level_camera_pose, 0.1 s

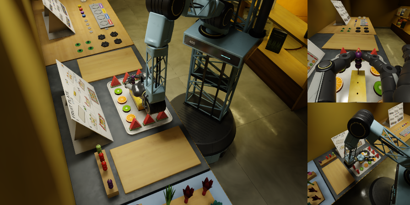R -105 984 1044, -41 22 89, 91 4 41, 14, tips 0 -20 176, 30 109 168, 0 17 178, -30 109 168. Base. Camera 1129, 0 75 66, 100 0 0
R474746511459522589591504541014t500500500i500500500m500500500r500500500 B500500500

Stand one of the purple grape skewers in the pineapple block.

R474747511459523588591504541000t500504498i500499500m500495498r500499500
